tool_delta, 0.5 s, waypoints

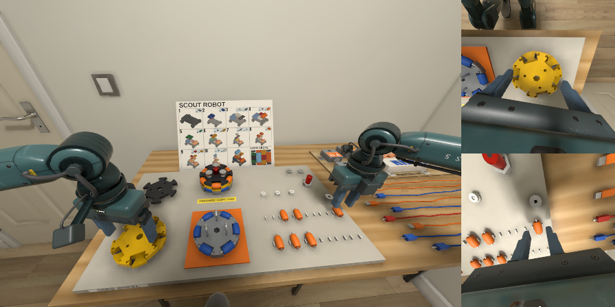R 326 359 303, 1 100 0, 100 -1 8, 32. L -227 339 200, 0 100 0, -99 0 14, 96. Base. Head -4 32. Camera 426, 0 53 85, 100 0 0

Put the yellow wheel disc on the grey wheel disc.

R500500500 L488500516 B500500500 E501501
